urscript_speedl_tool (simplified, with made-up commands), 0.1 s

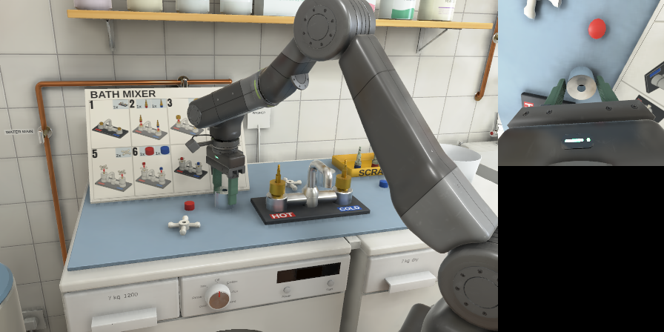R -49 432 919, 0 100 0, -58 0 82, 59. Base. Camera 471, 1 36 93, 100 -3 0

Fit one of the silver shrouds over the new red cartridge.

speedl(in_tool([-0.003, 0.008, -0.006, 0.00, 0.00, 0.00]), a=5)
rq_move(211)
set_base([0.000, 0.000, 0.00])
